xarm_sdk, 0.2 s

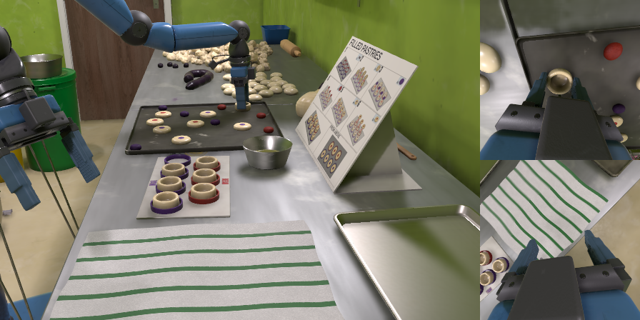R 395 -478 171, 50 -27 -82, -48 -88 0, 94. L 601 480 29, 6 -1 -100, -12 -99 0, 50. Base. Camera 681 -1099 456, -5 93 -37, 100 5 -1
right.set_servo_cartesian([394.6, -478.4, 170.9, 180.0, -34.5, -28.6])
right.set_gripper_position(850)
left.set_servo_cartesian([600.5, 480.2, 29.0, 179.9, -3.5, -7.1])
left.set_gripper_position(452)
base.move(0.0, 0.0, 0.0)

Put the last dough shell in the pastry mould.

right.set_servo_cartesian([394.5, -478.5, 170.9, 180.0, -34.5, -28.6])
left.set_servo_cartesian([599.7, 478.7, 41.2, 179.9, -3.7, -7.1])
left.set_gripper_position(444)
base.move(0.0, -0.1, 0.0)
